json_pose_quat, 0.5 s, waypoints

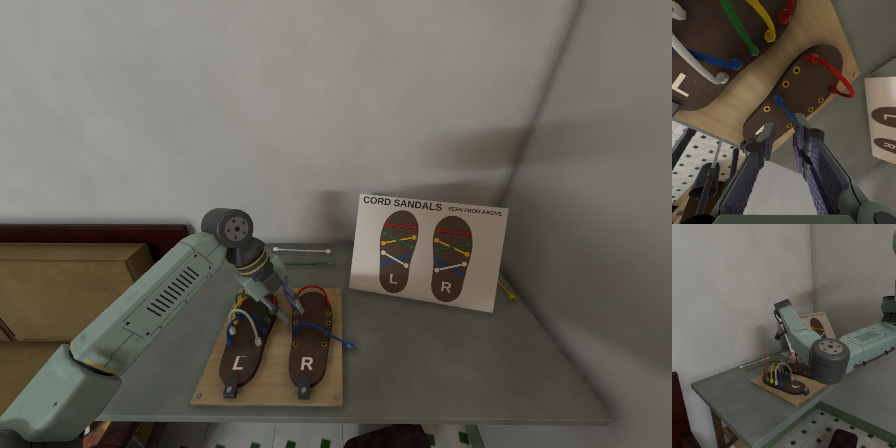R 612 141 131, 3 -35 -94, 74 -62 26, 23. Base. Camera 245 6 608, 84 6 -54, 7 -100 0
{"arm": {"position": [0.612, 0.141, 0.131], "rotation": [0.169, 0.897, 0.404, -0.059], "gripper": 0.023}, "base": [0.000, 0.000, 0.000]}

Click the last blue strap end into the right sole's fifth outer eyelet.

{"arm": {"position": [0.619, 0.102, 0.132], "rotation": [0.162, 0.984, 0.062, -0.046]}}
